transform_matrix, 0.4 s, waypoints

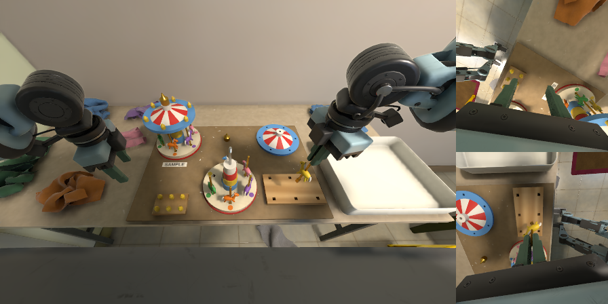R 404 -221 220, -1 0 -100, -98 -21 0, 5. L 399 283 186, -1 -1 -100, 96 29 -1, 58. Base. Head 0 51. Camera 176 0 535, 62 0 -78, 0 -100 0
right matrix: 0.210 -0.978 -0.005 0.404 -0.978 -0.210 0.003 -0.221 -0.004 0.005 -1.000 0.220; gripper: 0.005
left matrix: -0.289 0.957 -0.006 0.399 0.957 0.289 -0.007 0.283 -0.005 -0.008 -1.000 0.186; gripper: 0.058
base: 0.000 0.000 0.000
head: 0.000 0.898

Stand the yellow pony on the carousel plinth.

right matrix: 0.665 -0.747 -0.003 0.437 -0.747 -0.665 0.003 -0.125 -0.004 0.001 -1.000 0.265; gripper: 0.000
left matrix: -0.290 0.957 -0.007 0.399 0.957 0.290 -0.010 0.282 -0.007 -0.009 -1.000 0.185
